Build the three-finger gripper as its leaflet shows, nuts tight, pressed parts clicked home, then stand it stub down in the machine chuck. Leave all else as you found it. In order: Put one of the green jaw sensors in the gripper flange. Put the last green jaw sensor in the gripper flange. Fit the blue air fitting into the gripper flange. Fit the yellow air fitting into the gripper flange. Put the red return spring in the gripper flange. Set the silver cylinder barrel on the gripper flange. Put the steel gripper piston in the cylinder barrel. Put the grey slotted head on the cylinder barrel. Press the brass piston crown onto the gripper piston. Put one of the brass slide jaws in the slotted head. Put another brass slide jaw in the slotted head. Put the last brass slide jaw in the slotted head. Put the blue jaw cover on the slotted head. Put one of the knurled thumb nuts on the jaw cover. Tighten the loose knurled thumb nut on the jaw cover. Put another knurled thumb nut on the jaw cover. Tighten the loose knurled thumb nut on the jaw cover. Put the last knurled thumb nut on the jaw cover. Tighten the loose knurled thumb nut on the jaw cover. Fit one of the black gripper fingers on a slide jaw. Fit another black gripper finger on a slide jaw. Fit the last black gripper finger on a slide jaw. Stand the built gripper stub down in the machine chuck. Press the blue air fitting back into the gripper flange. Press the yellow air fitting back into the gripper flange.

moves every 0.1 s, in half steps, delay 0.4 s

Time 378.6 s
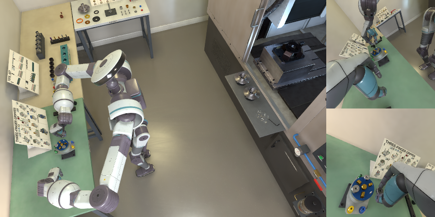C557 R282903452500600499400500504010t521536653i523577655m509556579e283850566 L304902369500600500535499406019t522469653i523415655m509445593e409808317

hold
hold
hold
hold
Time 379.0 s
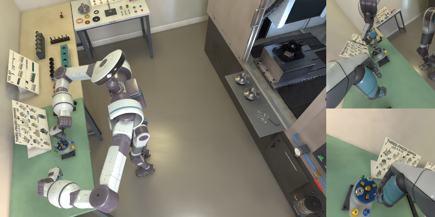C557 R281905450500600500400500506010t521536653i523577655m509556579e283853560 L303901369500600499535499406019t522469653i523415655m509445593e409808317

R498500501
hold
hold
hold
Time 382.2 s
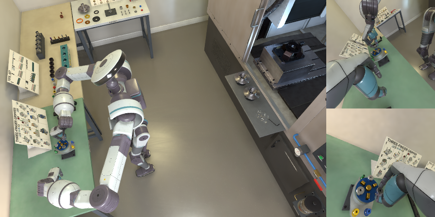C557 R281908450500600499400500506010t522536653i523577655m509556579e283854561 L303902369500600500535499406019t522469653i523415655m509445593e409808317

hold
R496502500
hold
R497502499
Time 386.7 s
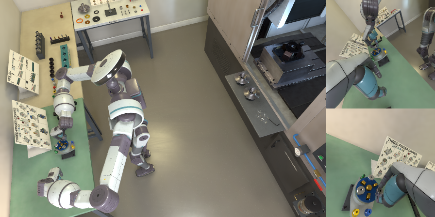C557 R281909450499600499400499506010t521536653i524577655m509556579e284856561 L304902369500600500535499406019t522469653i523415655m509445593e409808317

R499504503
R498508501499500498500
R498508501
R498508501500500500500
R498508501
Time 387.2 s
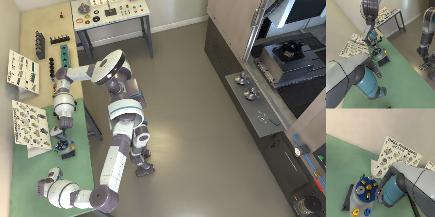C557 R281909450499600499400499506010t521536653i524577655m509556579e284856561 L304902369500600500535499406019t522469653i523415655m509445593e409808317

R498508501
R498496501
R499492503
hold
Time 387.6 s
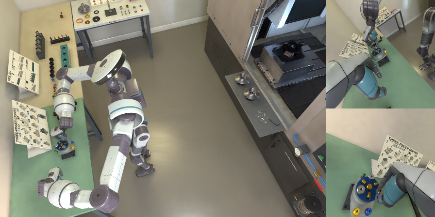C557 R281910450500600499400500506010t522536653i524576655m509556579e284856562 L304901369500600500535499406019t522469653i523415655m509445593e410808317

hold
hold
hold
R498498501t501505499i500497499
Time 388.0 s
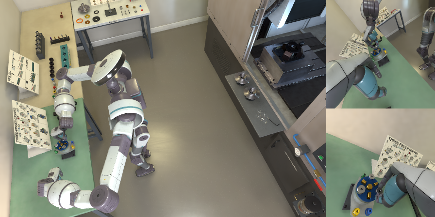C557 R281910450500600499400500506010t522535653i524576655m509556579e284857562 L304902369500600500535499406019t522469653i523415655m509445593e409808317

Rt500501500i500499500
Rt500499500i500501500
R500498500t500499500
Rt500499500i500501500
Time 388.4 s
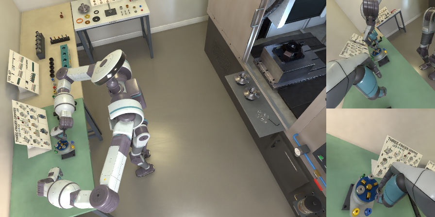C557 R281909450500600499400500506010t522536653i524576655m509556579e284856562 L304901369500600500535499406019t522469653i523415655m509445593e410808317

Rt500499500i500501500
Rt500496500i499504500
Ri499506500m500501504
Rm500500507
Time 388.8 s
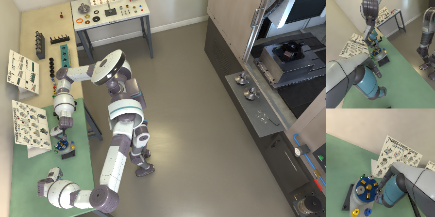C557 R281909450500600499400500506013t522534654i524578655m509556579e284856562 L303902369500600500535499406019t522469653i523415655m509445593e409808317

Rt500500499m500499506
Rt500502500m499498508
Rm499499506
Rm500499505
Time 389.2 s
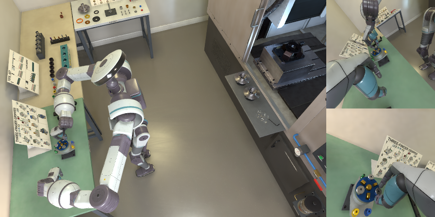C557 R281909450500600499400500506017t522531654i523581655m509556580e284856562 L303902369500600500535499406019t522469653i523415655m509445593e409808317

R500504500m500500503
hold
hold
R500500500
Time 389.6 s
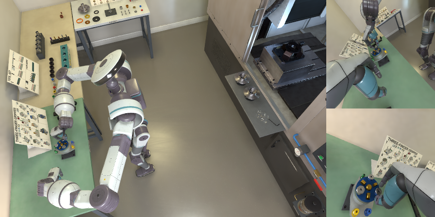C557 R281909450500600499400500506017t522531653i523584655m508554589e284856562 L303902369500600500535499406019t522469653i523415655m509445593e409808317

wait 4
R500502500
hold
hold
hold
Rt500504500i501495500
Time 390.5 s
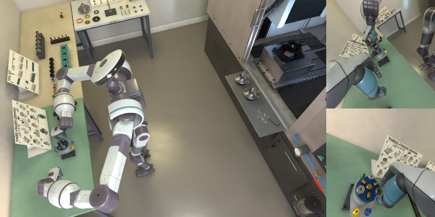C557 R281910450500600499400500506017t522532654i523584655m509554592e284856562 L303902369500600500535499406019t522469653i523415655m509445593e409808317

Rt500506500i501493500
hold
Rt500500499i501493500m500500501
Ri501494500
Rt500504499i500497499
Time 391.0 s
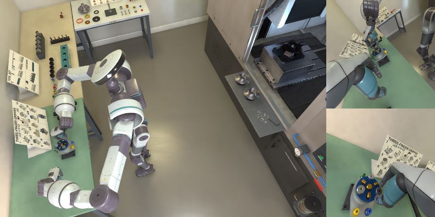C557 R281910450500600499400500506014t522534654i523582655m509554592e284857562 L303902369500600500535499406019t522469653i523415655m509445593e409808317

Rt500509499i500496498m500500498
Rt501512498i501494497m500499496
Rt501510498
R500500500i501493498m500500496
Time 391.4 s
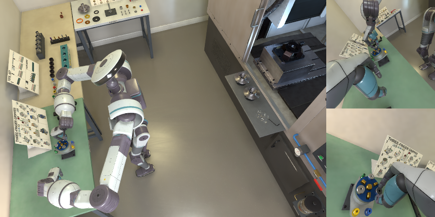C557 R281910450500600499400500506011t521534653i524576656m509554593e284857562 L304902369500600500535499406019t522469653i523415655m509445593e410808317

Rt501508498m500500496
Rm500500496
Rm500500496
hold
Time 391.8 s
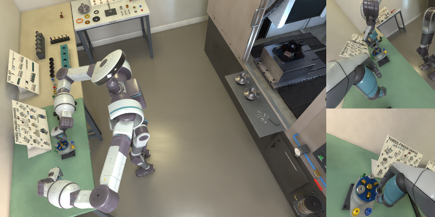C557 R281910450500600499400500506008t521536653i524576655m509553590e284857562 L304902369500600500535499406019t522469653i523415655m509445593e409808317

Rm500500496
hold
Rt502508498m500500497
Rm500501498
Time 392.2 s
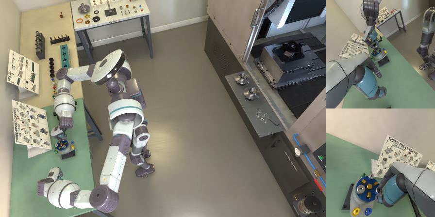C557 R281910450500600499400500506008t521536653i524576655m509554584e284857562 L303902369500600500535499406019t522469653i523415655m509445593e410808317

hold
Rm500502498
hold
hold
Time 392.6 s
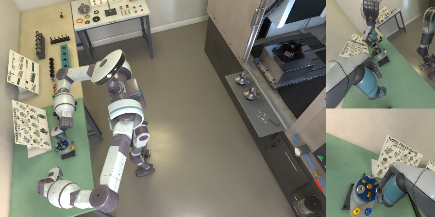C557 R281910450500600499400500506008t521536653i524576655m509554581e284857562 L303902369500600500535499406019t522469653i523415655m509445593e410808317

hold
Rt501505499i501495499m500500501
Rt500497500i500503500m500500503
Rt498495500i501505500m500499504
Rt493497500i506503500
Rt487502500i512498500m500500503
Rt485508500i515493500
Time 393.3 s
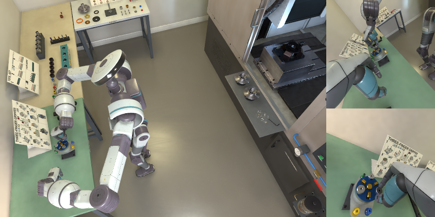C557 R281910450500600499400500506010t521536653i524576655m509556579e284857562 L304902369500600500535499406019t522469653i523415655m509445593e410808317

Rt488510500i511491500m500500502
Rt496509500i504492500m500500502
Rt503509500i497491499
Rt508509499i495491497
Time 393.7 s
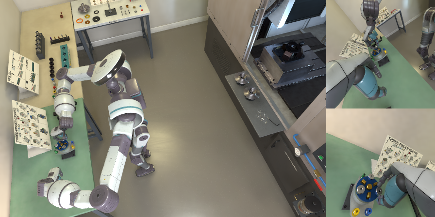C557 R281910450500600499400500506013t512534653i533578655m509555583e284857562 L303902369500600500535499406019t522469653i523415655m509445593e409808317

Rt508505500i495494498m500500501
hold
Rt508502500i495496498
Rt509503499i495496498
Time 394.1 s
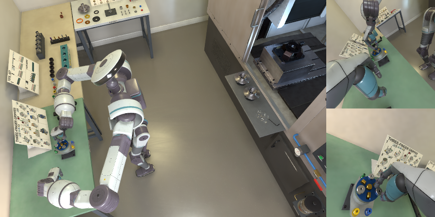C557 R281910450500600499400500506000t506544653i539569655m509555585e284857562 L303902369500600500535499406019t522469653i523415655m509445593e409808317

Rt510503498i494496497m500500501
Rt510503498i493495497
Rt510504498i493495497
Rt510506498i494494498
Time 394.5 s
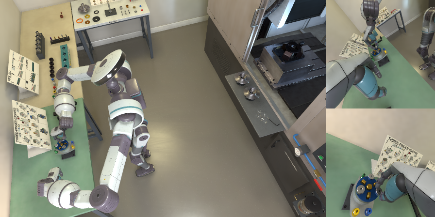C557 R281910450500600499400500506000t509543654i536571655m509555586e284857562 L303902369500600500535499406019t522469653i523415655m509445593e409808317

Rt509507498i496494498
Rt504499500i497501500
Rt502496500i499504500
Rt501495500i500505500
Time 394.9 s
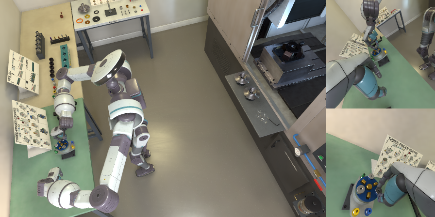C557 R281910450500600499400500506007t516538653i528575655m509555587e284857562 L303902369500600500535499406019t522469653i523415655m509445593e409808317

Rt497497500i504503500
Rt490501500i510499500
Rt485506500i515494500
Rt485510500i513491500
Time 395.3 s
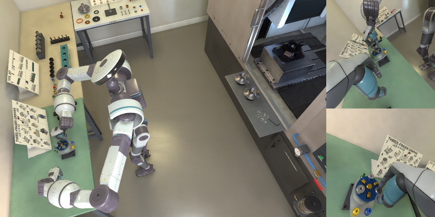C557 R281910450500600499400500506012t521534653i524578655m509555587e284857562 L304902369500600500535499406019t522469653i523415655m509445593e410808317

Rt492510500i507492500
Rt501509500i500492499
Rt507509499i495491498
Rt508508499i494491498
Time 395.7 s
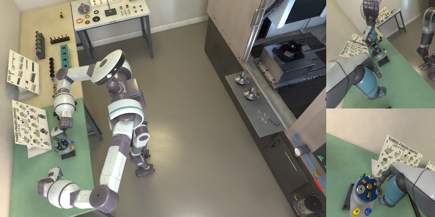C557 R281910450500600499400500506011t509535653i537576655m509555587e284857562 L303902369500600500535499406019t522469653i523415655m509445593e410808317

Rt507503499i495494498
Rt507502500i495495498
Rt509502499i495496497
Rt510502499i494496497
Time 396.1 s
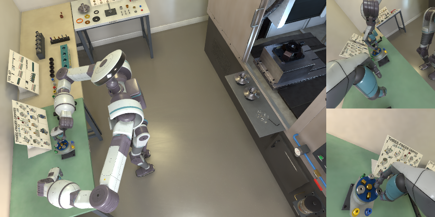C557 R281910450500600499400500506000t506545653i539569655m509555587e284857562 L303902369500600500535499406019t522469653i523415655m509445593e410808317

Rt510503499i493496498
Rt511504499i493495498
Rt511506499i494494498
Rt510507498i495494497
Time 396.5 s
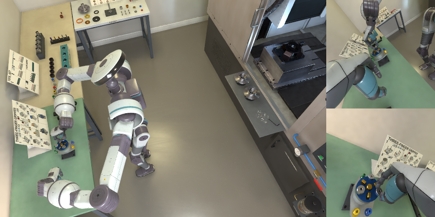C557 R281910450500600499400500506001t509542653i535572655m509555587e284857562 L303902369500600500535499406019t522469653i523415655m509445593e409808317

Rt509508498
Rt504498500i498503500
Rt502495499i500506500
Rt499496499i502505500
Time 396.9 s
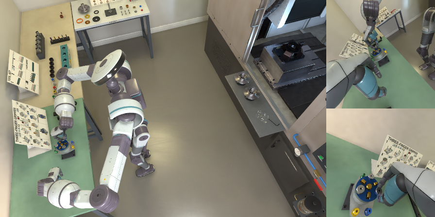C557 R281910450500600499400500506008t517537654i527575655m509555587e284857562 L303902369500600500535499406019t522469653i523415655m509445593e409808317

Rt493499499i507502500
Rt487504500i513496500
Rt484508500i514492500
Rt489509500i510491500
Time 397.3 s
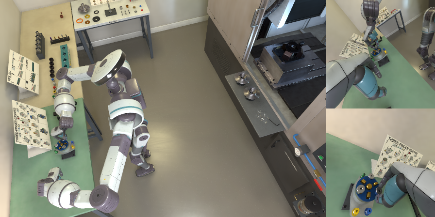C557 R281910450500600499400500506013t521533653i524579655m509555587e284857562 L303901369500600500535499406019t522469653i523415655m509445593e410808317

Rt497509500i502492499
Rt505509500i497491499
Rt508509500i494491498
Rt507504500i495494498
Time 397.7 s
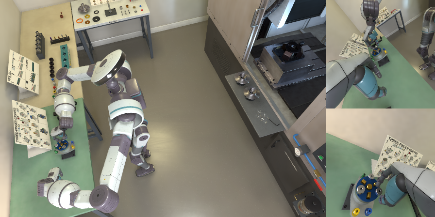C557 R281910450500600499400500506008t506537653i539575655m509555587e284857562 L303902369500600500535499406019t522469653i523415655m509445593e409808317

Rt507503500
Rt508502500i495496498
Rt509502499i494496498
Rt510502499i493496498
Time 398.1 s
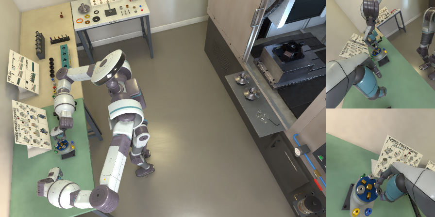C557 R281910450500600499400500506000t507545653i538569655m509555587e284857562 L303902369500600500535499406019t522469653i523415655m509445593e409808317

Rt511503498i493495497
Rt511505498i494495497
Rt511506498i495494497
Ri496494498
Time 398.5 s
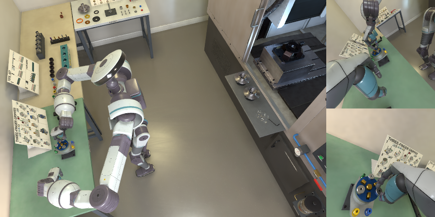C557 R281910450500600499400500506002t510541653i534572655m509555587e284857562 L303902369500600500535499406019t522469653i523415655m509445593e409808317

Rt504498500i497502500
Rt502496500i499505500
Rt501496500i501505500
Rt496498500i505503500
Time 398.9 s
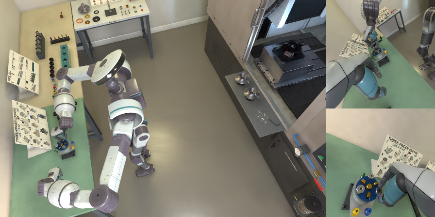C557 R281910450500600499400500506008t518537653i526575654m509555587e284857562 L303902369500600500535499406019t522469653i523415655m509445593e409808317

Rt489502500i511499500
Rt485507500i515494500
Rt487509500i513492500
Rt494509500i505492500
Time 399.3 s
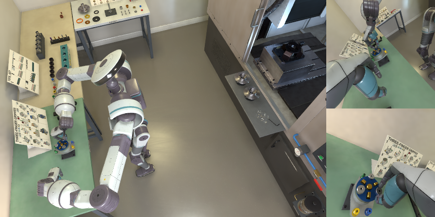C557 R281910450500600499400500506014t520533653i524579654m509555587e284857562 L304902369500600500535499406019t522469653i523415655m509445593e410808317

Rt502509499i498491499
Rt507509499i494490498
Rt508505500i495493499
Rt507503500
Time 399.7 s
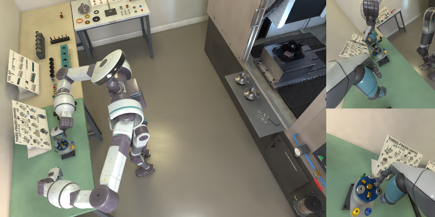C557 R281910450500600499400500506005t504539653i541573655m509555587e284857562 L303902369500600500535499406019t522469653i523415655m509445593e409808317

Rt508503500i496495498
Rt509503499i495496497
Rt510502499i494496497
Rt511503498i493496497
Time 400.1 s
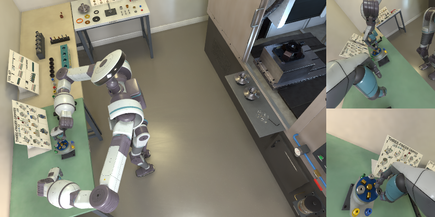C557 R281910450500600499400500506000t507544653i538569655m509555587e284857562 L303902369500600500535499406019t522469653i523415655m509445593e409808317

Rt511504499i493495498
Rt511505499i493495498
Rt510506498i495494498
Rt506499500i497501500
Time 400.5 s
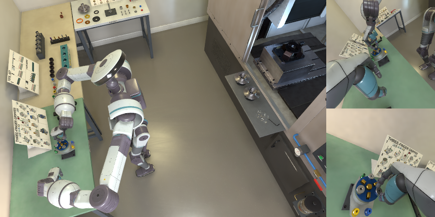C557 R281910450500600499400500506003t511541653i534573655m509555587e284857562 L303902369500600500535499406019t522469653i523415655m509445593e409808317

Rt504497500i499504500
Rt502495500i500506500
R499500498t499497500i503504500
Rt491500500i508500500
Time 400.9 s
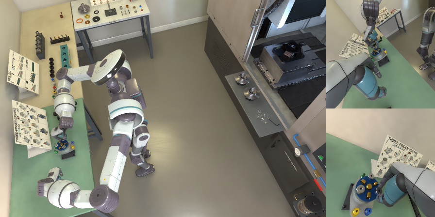C557 R281910450500600499400500506008t518537653i525575655m509555587e284857562 L303901369500600500535499406019t522469653i523415655m509445593e409808317

Rt485505500i513495500
Rt485509500i514492500
Rt491510499i509492499
Rt499509499i501492499
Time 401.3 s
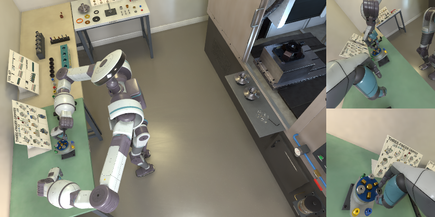C557 R281910450500600499400500506016t520532653i526580655m509555587e284857562 L304902369500600500535499406019t522469653i523415655m509445593e410808317

Rt506509499i496491498
Rt508508499i494491498
Rt507504500i495494498
Rt507503500i495495498
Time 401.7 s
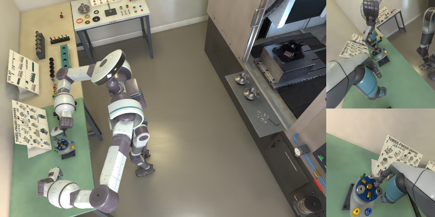C557 R281910450500600499400500506002t504541653i541572655m509555587e284857562 L303902369500600500535499406019t522469653i523415655m509445593e409808317

Rt508502500i495496498
Rt510502500i495496498
Rt511502499i494496498
Rt511503499i493496498
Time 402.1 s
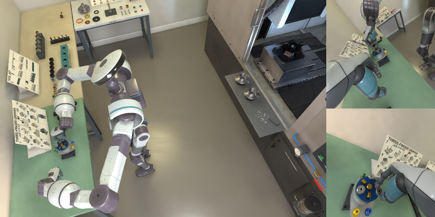C557 R281910450500600499400500506000t507545653i537569655m509555587e284857562 L303902369500600500535499406019t522469653i523415655m509445593e409808317

Rt511505498i493495497
Rt510506498i494494497
Rt509507498i497494498
Rt504498500i498503500
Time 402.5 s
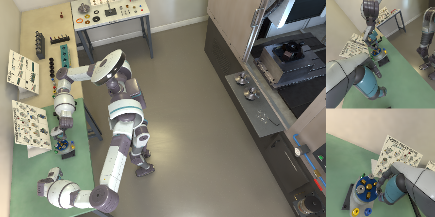C557 R281910450500600499400500506004t512540653i532573655m509555587e284857562 L303902369500600500535499406019t522469653i523415655m509445593e409808317

Rt503495500i500506500
Rt501496500i501505500
Rt495498500i506502500
Rt488503500i512497500
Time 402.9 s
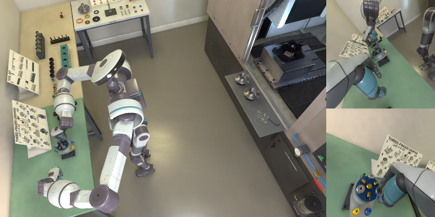C557 R281910450500600499400500506009t519536653i524575655m509555587e284857562 L303902369500600500535499406019t522469653i523415655m509445593e409808317

Rt485508500i515493500
Rt488510500i511491500
Rt496509500i504492500
Rt503509500i497491499
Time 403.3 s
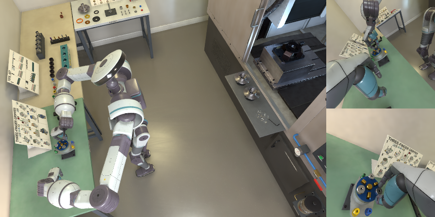C557 R281910450500600499400500506015t517532653i528580655m509555587e284857562 L304902369500600500535499406019t522469653i523415655m509445593e410808317

Rt507509499i494491498
Rt508505499i495494498
Ri496495498
Rt508503500i496495498
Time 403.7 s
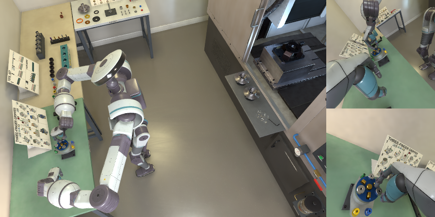C557 R281910450500600499400500506000t504542654i541570655m509555587e284857562 L303902369500600500535499406019t522469653i523415655m509445593e409808317

Rt509502500i495496498
Rt510502499i493496497
Rt511503498i493496497
Rt511504498i493495497
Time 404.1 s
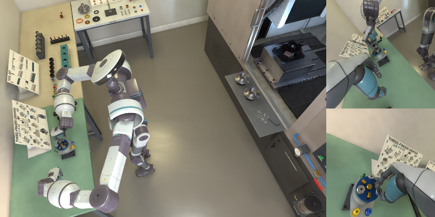C557 R281910450500600499400500506000t508544653i537570655m509555587e284857562 L303902369500600500535499406019t522469653i523415655m509445593e409808317

Rt511505498i494494498
Rt510507498
Rt505499500i497502500
Rt503497500i499505500
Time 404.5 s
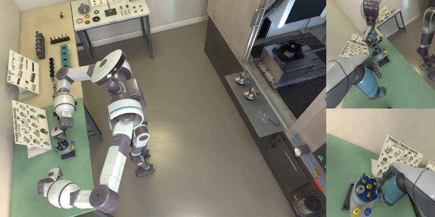C557 R281910450500600499400500506005t513539653i530574655m509555587e284857562 L303902369500600500535499406019t522469653i523415655m509445593e409808317

Rt502496500i500506500
Rt498497500i504504500
Rt491501500i510499500
Rt485506500i514494500
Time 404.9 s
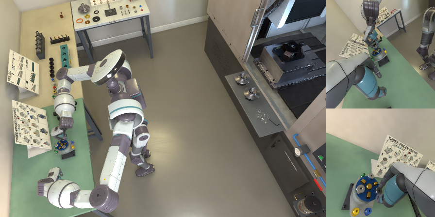C557 R281910450500600499400500506010t519535653i524576655m509555587e284857562 L303901369500600499535499406019t522469653i523415655m509445593e410808317

Rt485509500i513491500
Rt492509500i507492500
Rt501509500i500492499
Rt507509499i495491498
